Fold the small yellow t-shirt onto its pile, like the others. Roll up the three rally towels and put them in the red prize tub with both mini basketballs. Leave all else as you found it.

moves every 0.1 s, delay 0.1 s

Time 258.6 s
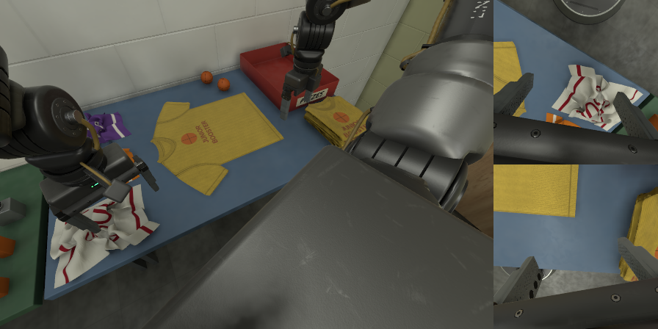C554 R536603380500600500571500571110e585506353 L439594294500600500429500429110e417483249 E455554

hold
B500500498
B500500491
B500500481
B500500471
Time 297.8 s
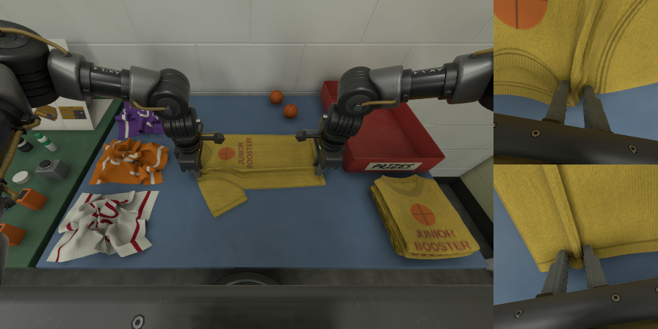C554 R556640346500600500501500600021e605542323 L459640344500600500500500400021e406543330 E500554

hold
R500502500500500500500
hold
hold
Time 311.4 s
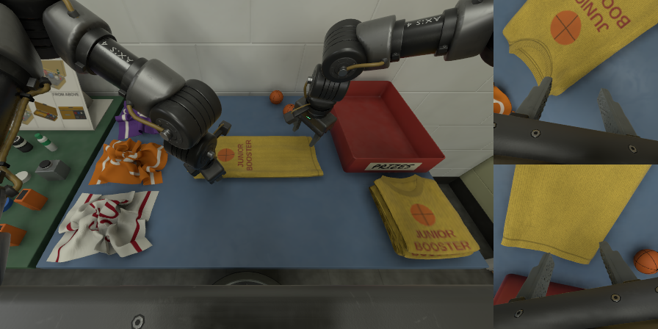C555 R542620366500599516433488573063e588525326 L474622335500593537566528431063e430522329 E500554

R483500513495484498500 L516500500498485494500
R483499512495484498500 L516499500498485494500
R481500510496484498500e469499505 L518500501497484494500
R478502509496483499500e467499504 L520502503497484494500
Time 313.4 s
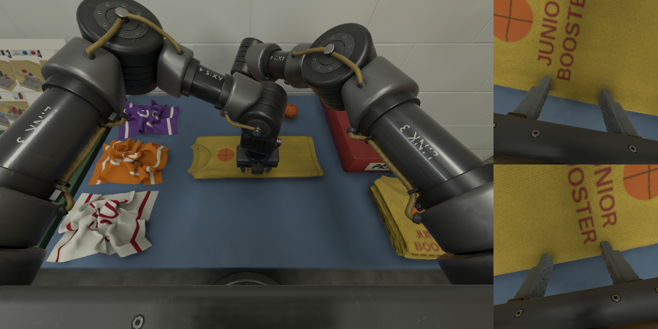C555 R505636378500600494400500500066e536547330 L505636343500597525600500500066e454539331 E500554

R500508500 L500507500
R500507500 L500506499
R500505500 L500504499
R500503500 L500503500
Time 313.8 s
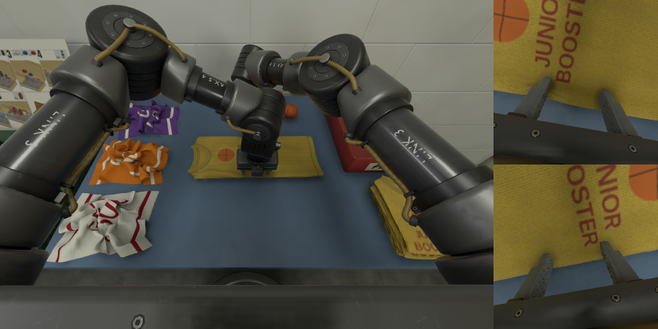C555 R505639379500600495400500500066e536549330 L505639343500597526600500500066e454540331 E500554

R500502500
hold
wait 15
R500502500500500499492 L500502501500500500492
hold
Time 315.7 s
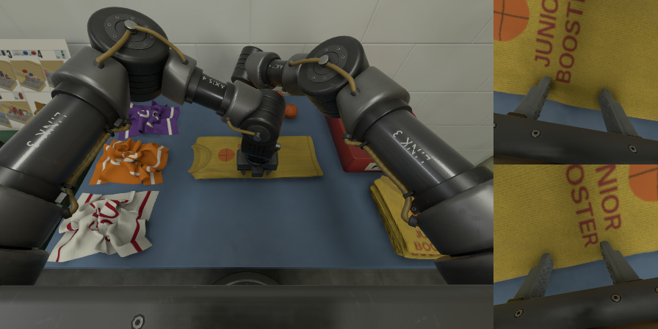C554 R505640379500600495400500500066e535549330 L505639343500597526600500500066e454541331 E500554

hold
hold
R501502500
hold
R501502500500500500493 L499501500500500500493
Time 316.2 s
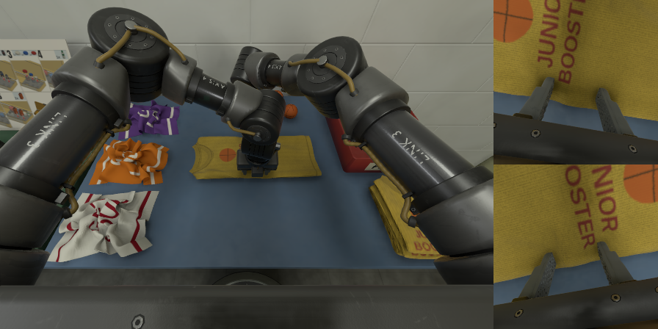C554 R505640379500600495400500500058e535549330 L505639343500597526600500500058e454541331 E500554

hold
hold
hold
R501502500499500500492 L500502500500500500492
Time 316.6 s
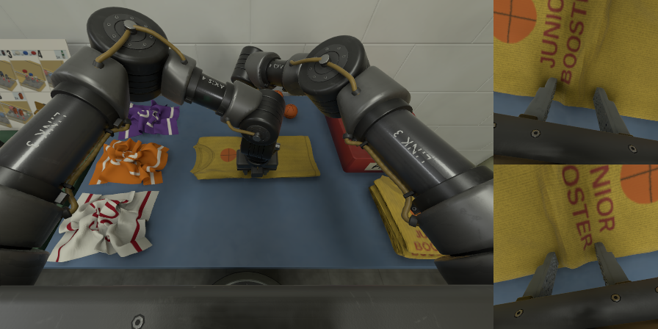C554 R505640379500600495400500500051e536549330 L505639343500597526600500500051e454541331 E500554

hold
hold
R501502500500500499500
R501502500500500499493 L500501501500500500493
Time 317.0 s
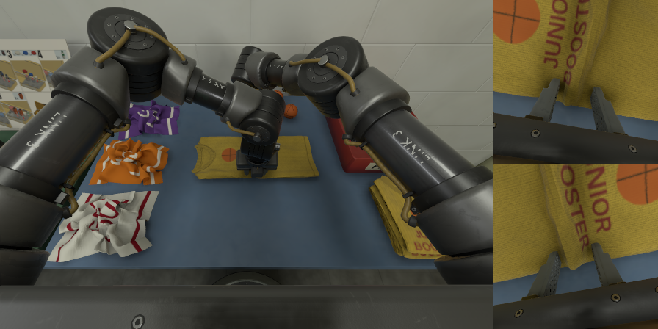C554 R505640379499600495400499500044e536550330 L505639343500597526600500500043e454541331 E500554

hold
hold
hold
R500502500500500500492 L500502500500500500492
hold
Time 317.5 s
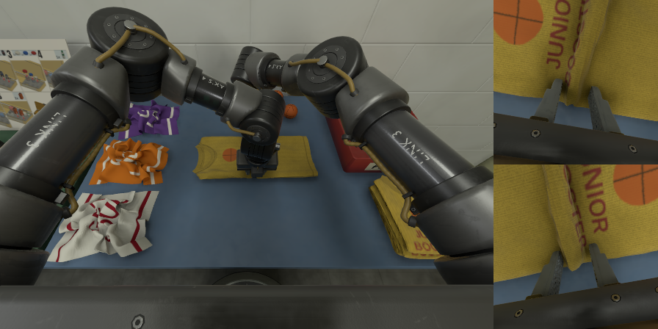C554 R505640379500600495400500500029e535549330 L505639343500596526600500500029e454541331 E500554

hold
hold
R501502500500501500493 L500501500499500500493
hold
L500502501
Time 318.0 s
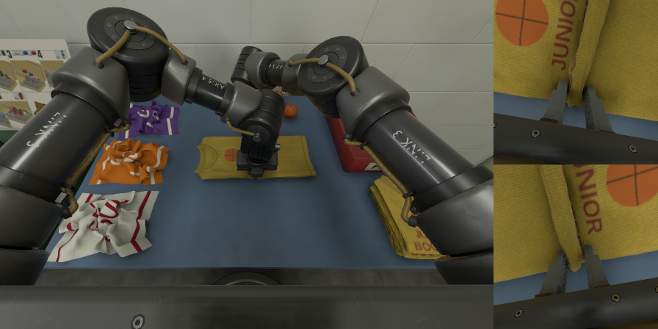C554 R505640379499600495400499500022e536549330 L505639343500597526600500500023e454541331 E500554

hold
R500502499499500499492 L500502501500500500492
hold
R500502500
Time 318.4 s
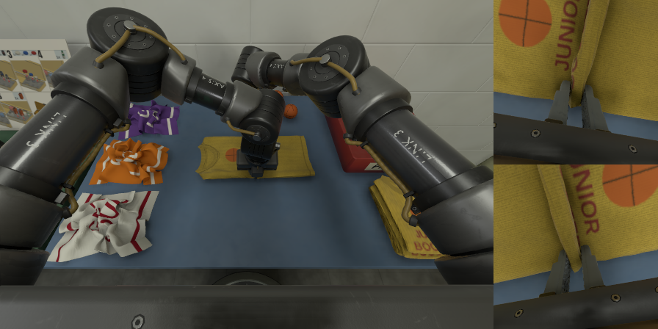C554 R505640379500600495400500501015e535550330 L505639343500597526600500500016e454541331 E500554

hold
L500502500
R500502500500500500494 L500502500500500500493
hold
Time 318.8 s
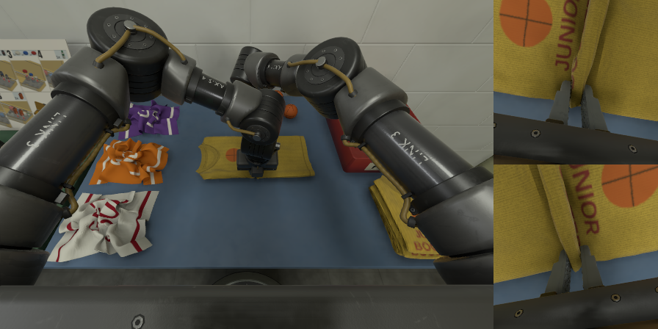C554 R505640379500600495400500501010e535550330 L505639343500597526600500500010e454541331 E500554

hold
R501502500500500500495 L500502500500500500495
R501502500500500500495 L500502500500500500495
hold
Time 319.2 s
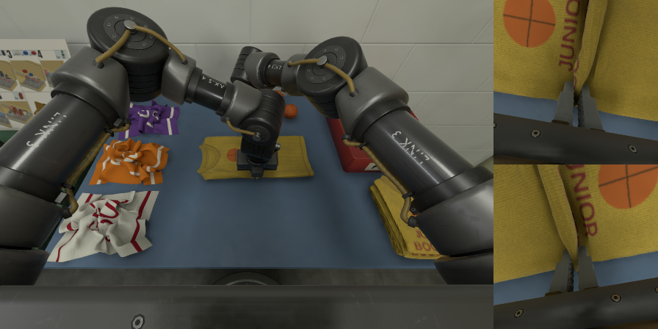C554 R506640379500600495400500500008e535549330 L505639343500597526600500500008e454541331 E500554

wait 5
R500495500 L500496501
R500489501 L500489501
R500483501 L500484500
R500480500 L500481499
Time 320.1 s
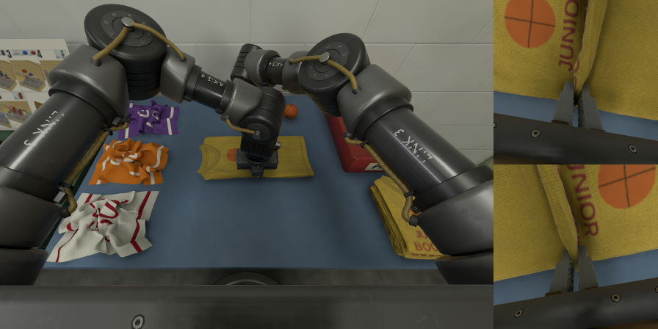C555 R505637379500600495400500501008e536547329 L505636343500597526600500500008e453538330 E500554

R500479499 L500480500
R500478500 L500479500
R500477500 L499478500
R500475501 L499475500500501501500
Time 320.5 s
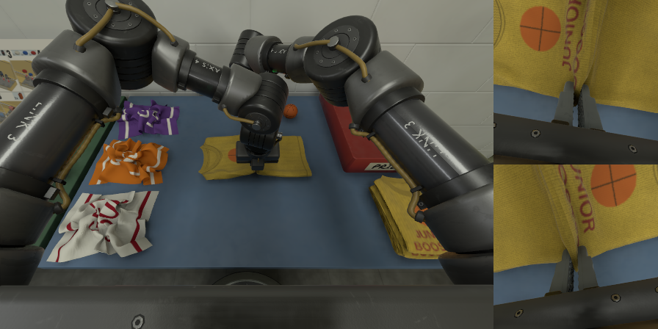C555 R505629379500600495400500501008e537540329 L505629343500597526600500500008e452532330 E500554

R500473500501501501500 L498473500500502501500
R500472500501502501500 L498472500500502501500e496476494
R501470500501503501500 L497471500500502501500e498467490
R501470500501503501500 L497470500500503502500e499464488
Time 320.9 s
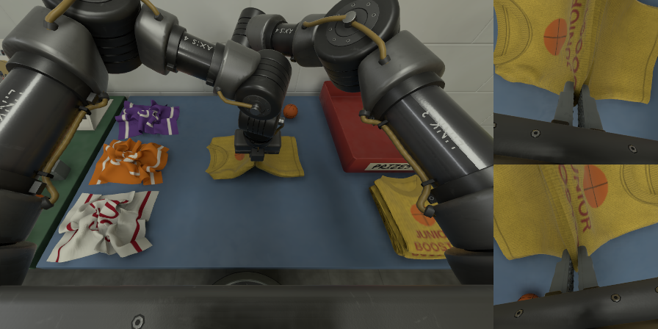C555 R505617379499600496400499502008e539533328 L505618343500597526600501498008e450522327 E500554

R500468500502504501500 L496468500501504502500e497467488
R500469499502504501500 L495469500501504502500
R500471500502504501500 L495471501500504502500
R501472500502504501500 L495472501500504502500
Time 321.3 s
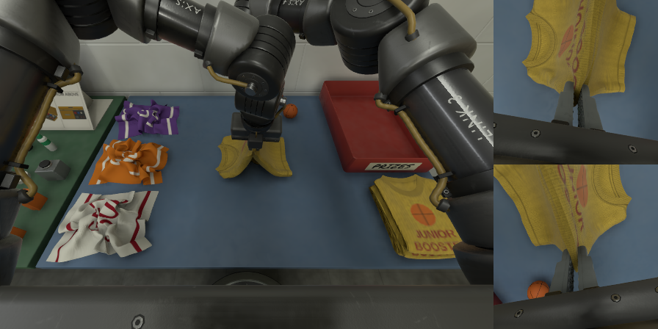C554 R506605379497600499400498507008e542524327 L503605343499596527600503493008e448511323 E500554

R501474500501505502500 L495473501501504502500
R501475500501505502500 L494475501501504502500
R501475499501506502500 L494476501501505503500
R501476499502506502500e508481495 L494476501501506503500
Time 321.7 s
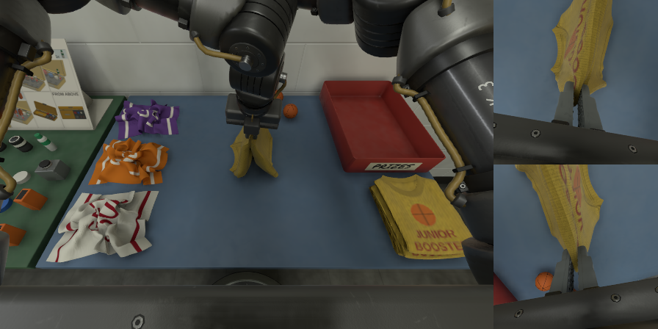C555 R506595379495600501401495514008e544518326 L501595344498596528599506487008e446504320 E500554

R501476499502507503500e510480494 L493476501501507503500e495477486
R501476498501507503500e510482494 L493476501501507503500e496473483
R501476498501508503500 L492476501501507503500e496475483
R501477498501508503500 L492477501501508503500
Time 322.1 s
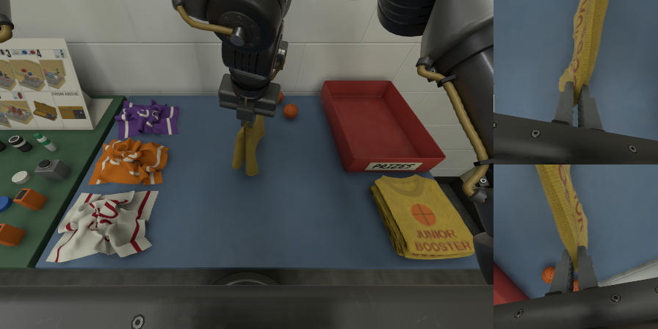C555 R506585378492600504403491523008e548511323 L498585344497595530597510478008e444494314 E500554

R502479499501509504500e513484494 L491478502501508504500
R502479499501509504500 L491478503501509504500
R502479497501510504500 L491479503501509504500
R502478497501510505500 L491479502502510504500
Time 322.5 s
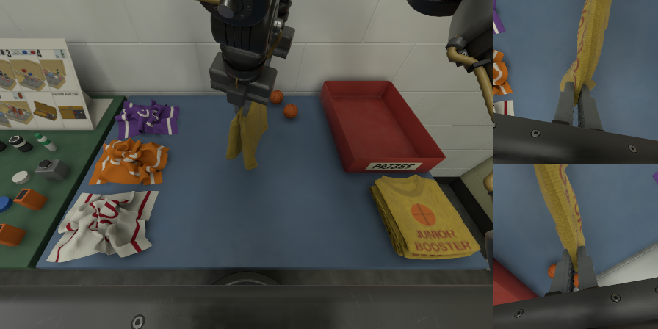C555 R507576378488599507407486535008e553505321 L495576345496595531593515467008e441489310 E500554

R502479498501511505500 L490480502502510505500
R502480498501511505500e516487493 L489480502501510505500
R502481497501511505500e516487493 L489481503501510505500
R503482497500511505500 L489482503501510505500
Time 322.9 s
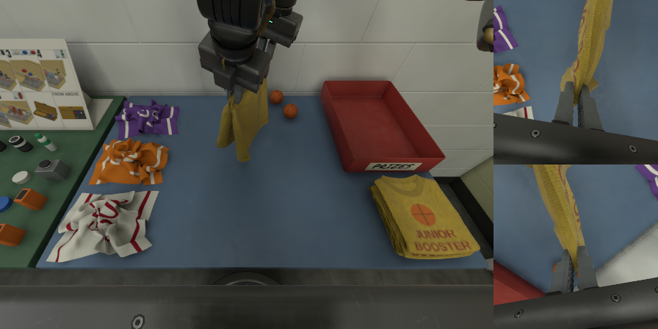C555 R508568377482598510415480548008e559501319 L490568346494594534587522455008e437484305 E500554

R501488498500507504500 L493488501501507504500
hold
hold
L500501501
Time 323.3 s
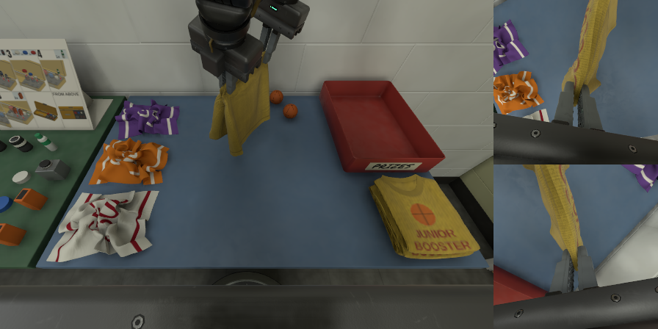C554 R508564376479597512420476554007e562500318 L488564347493593535582526449008e436482304 E500554

hold
hold
L500499499
R500500499
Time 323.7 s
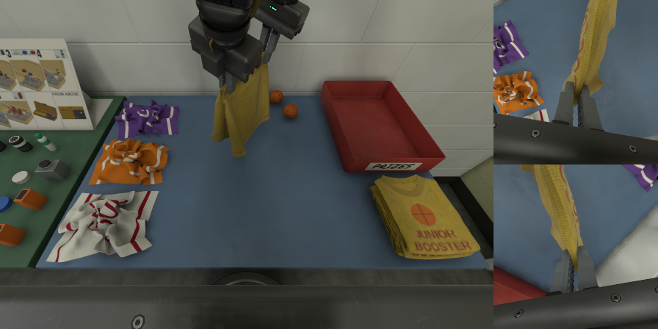C555 R508564376479597512420476554007e562500318 L488564347493593535582526449008e437482304 E500554

hold
R500500499500501500500
L500500499
hold
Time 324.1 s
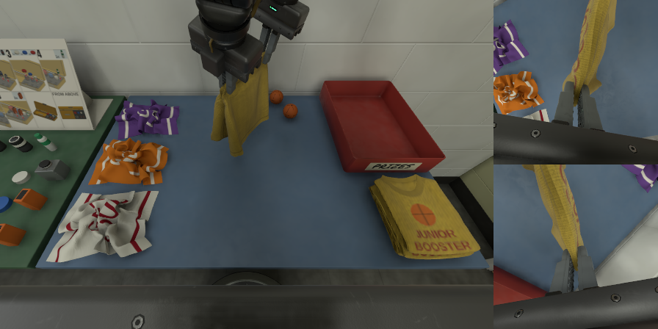C555 R508564376479597512420476555007e562500318 L488564347493593535582526449008e436482304 E500554

hold
hold
hold
hold
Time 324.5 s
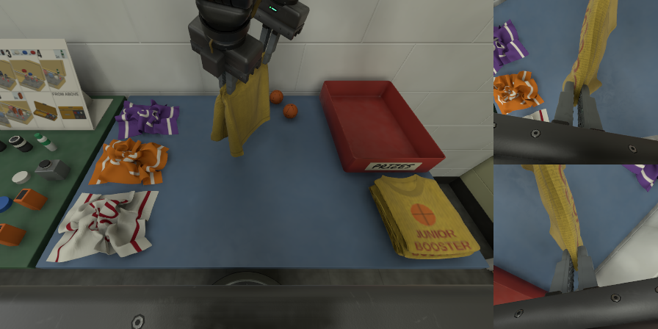C555 R508564376479597512420476555007e562500318 L488564347493593535582526449008e436482304 E500554

hold
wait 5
B500500498
B500500491
B500500481
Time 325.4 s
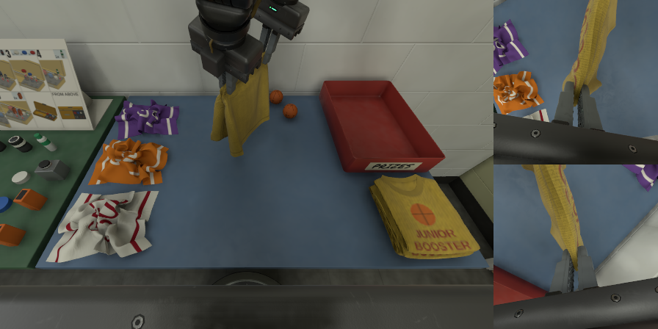C555 R508564376479597512420476555007e563500318 L488564347493593535582525449008e437482304 E500554

R502499500 L501499500500501500500 B500500469
B500500459
B500500450
R502500500 L502500499 B500500442
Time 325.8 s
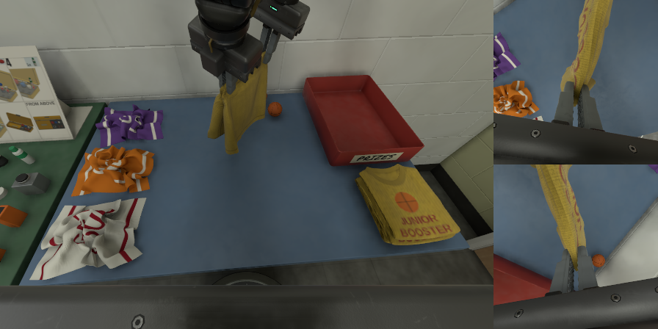C555 R508564376479597512420476555007e563500318 L488564347494593535582525448008e436482304 E500554

B500500435
B500500428
B500500425
B500500420
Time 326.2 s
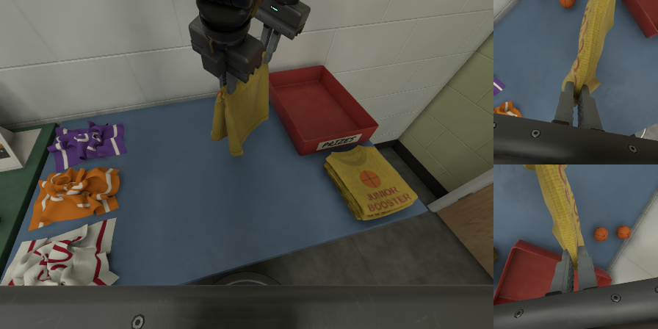C555 R509564376479597512420476555007e563500318 L488564347493593535582525448008e436482304 E500554

R501499499 L501499500 B500500416
B500500416
B500500415
L500500499 B500500418
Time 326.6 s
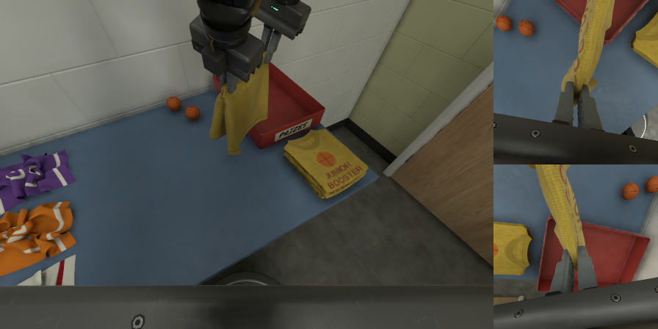C555 R509564376479597512420476555007e563500318 L489564347493593535582525448007e437482304 E500554

B500500421
B500500426
B500500431
R499500500 B500500438
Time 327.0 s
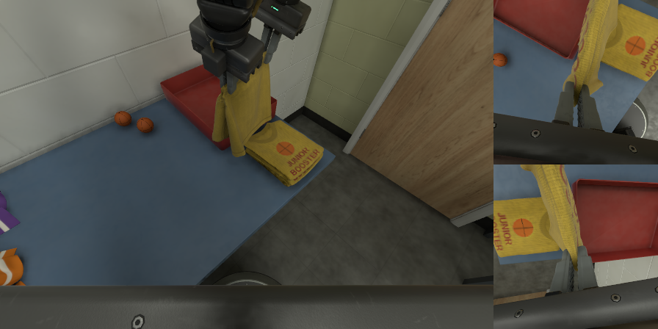C555 R509564376479597512420476555007e563500318 L489564347493593535582525448007e437482304 E500554

B500500446
L499500499 B500500454
R498500499 L498500499 B500500464
B500500473
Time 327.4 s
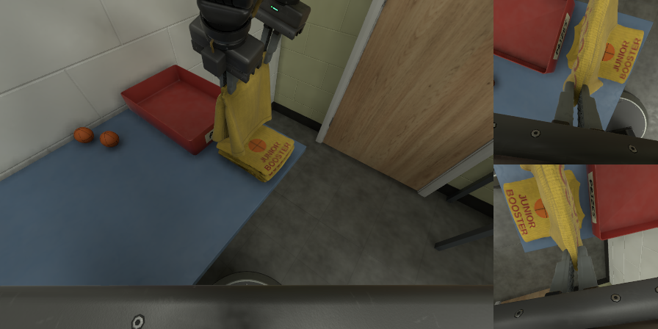C555 R509564376479597512420476555007e563500318 L488565347493593535582526448007e436482304 E500554

R498499500 B500500485
R498499500 L498499500
hold
hold
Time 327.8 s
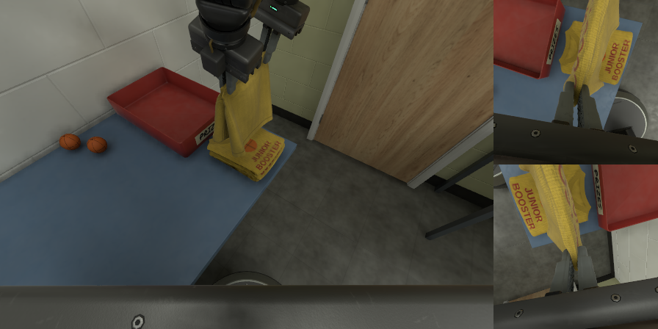C555 R508564376479597512420476555007e562500318 L488564347493593535582526448007e436482304 E500554

R499500500
hold
hold
hold
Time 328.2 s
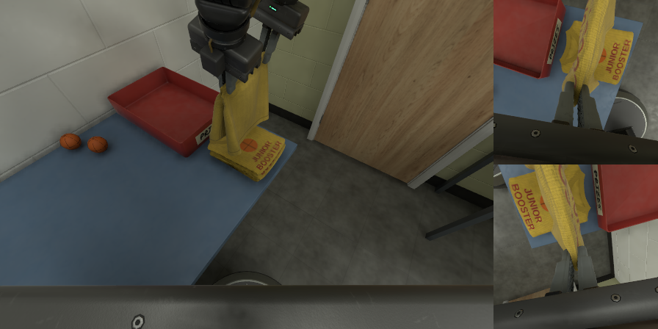C555 R508564376479597512420476555007e562500318 L488564347493593535582525448007e436482304 E500554

hold
hold
hold
hold
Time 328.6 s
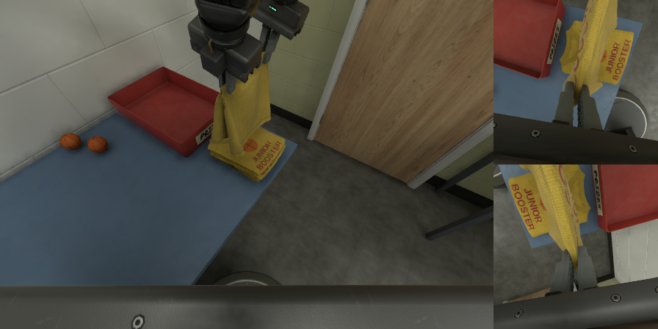C555 R508564376479597512420476555007e562500318 L488564347493593535582525448007e436482304 E500554

hold
hold
hold
hold
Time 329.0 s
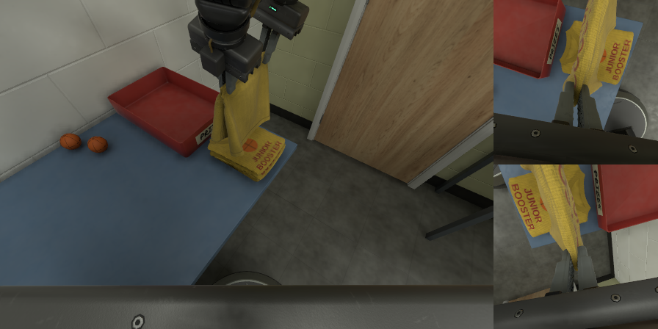C555 R508564376479597512420476555007e562500318 L488564347493593535582525448007e436482304 E500554

hold
hold
hold
hold
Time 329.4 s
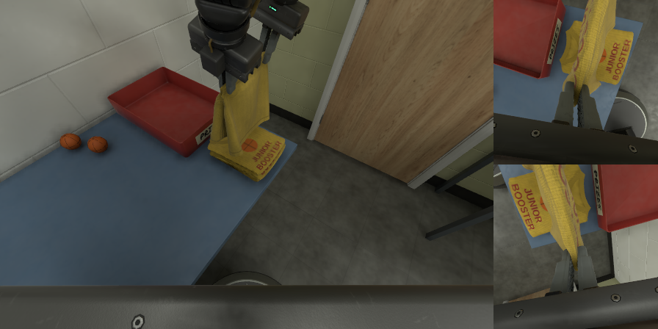C555 R508564376479597512420476555007e562500318 L488564347493593535582525448007e436482304 E500554

hold
hold
hold
hold
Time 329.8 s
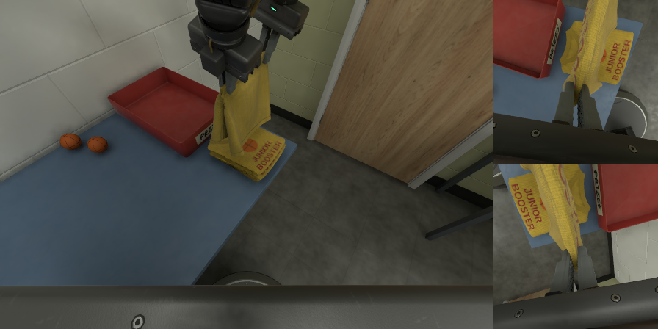C555 R508564376479597512420476555007e562500318 L488564347493593535582525448007e436482304 E500554

hold
hold
hold
R491501507 L491501507
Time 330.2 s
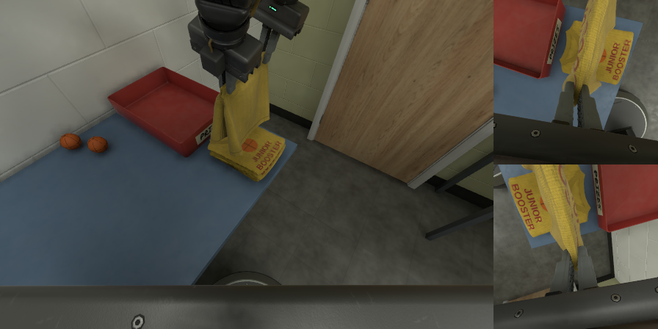C555 R508564376479597512420476555007e562500318 L488564347493593535582525448007e436482304 E500554

R482502515501500501500 L481503515501500501500
R475504519 L475504519
R475506520 L474505519501500501500
R478506517501500501500 L478506517501500501500
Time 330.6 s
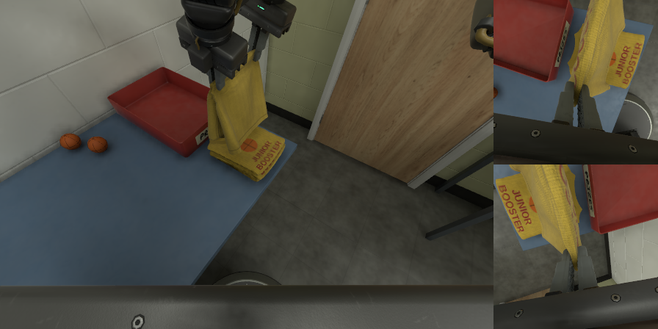C555 R500566383478597513420475555007e550504319 L480566353493593536582527449007e431484305 E500554

R481506516501501502500 L481506516501500502500
R483506515501501502500 L483506514501500502500
R483507514501500502500 L483507514501500502500
R482508513502500502500 L482508512501500501500
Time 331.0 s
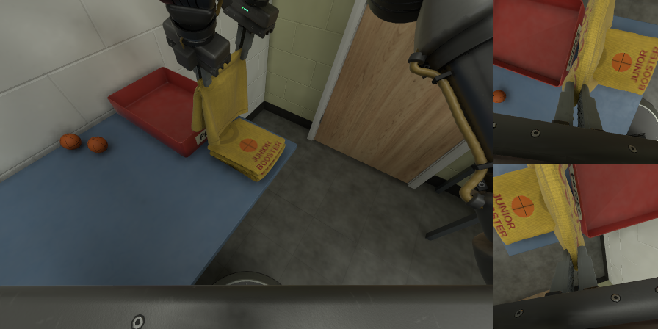C555 R492569389476596514421473555007e536510320 L472568359490592538581529449007e426486308 E500554

R483507512 L483509511501500501500
R485509511502500502500 L485509510501500502500
R485510510502500502500e488514501 L486510510501500502500
R487512510502500503500e495512503 L486511510502500502500
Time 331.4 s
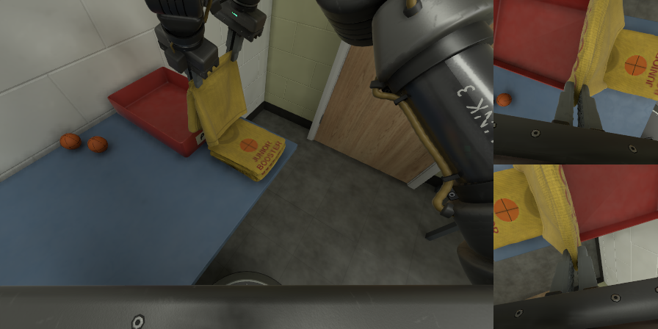C555 R486572393474595516421469554007e530516320 L466572364488592539581531450007e423489310 E500554

R487512509502501503500e495512503 L487513509
R489512507e496511503 L489513506501500501500
R492513505501500501500 L493512504
R499511502501500501500 L499511501501500501500
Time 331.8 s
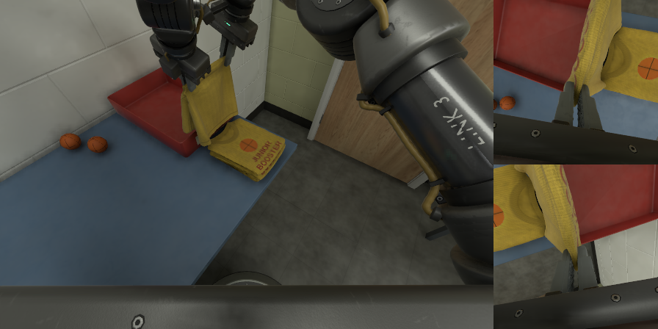C555 R482577396472594517422467553007e528521321 L462577367487591540580533450007e421492312 E500554

R504510499 L503510498
R508509496 L508509495
R510509494 L510508493
R511508492 L512508491e512500502
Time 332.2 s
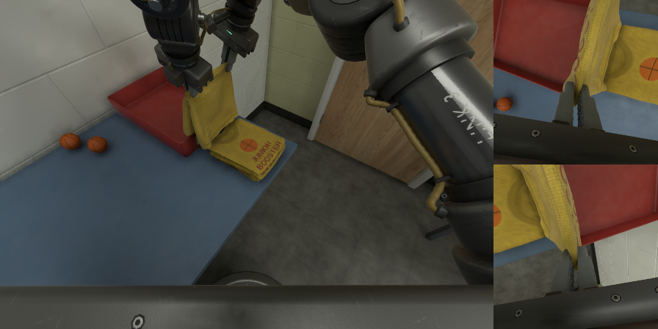C555 R484582395471594518423466553007e534520323 L464581365487590540580534451007e423494314 E500554

R513507491e528496507 L512508491e512499501
R515507489 L515507490
R517508488 L516508489
R517509489 L517510489
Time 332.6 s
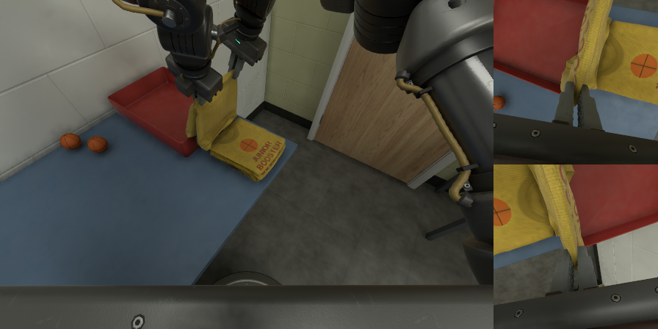C555 R490585391471594518423466553007e546518326 L469585362487590541580534451007e428494314 E500554

R517512488 L517512488
R517514488500500501500 L517514488
R517515488 L517515488500500501500
R517516488500500501500 L517516488
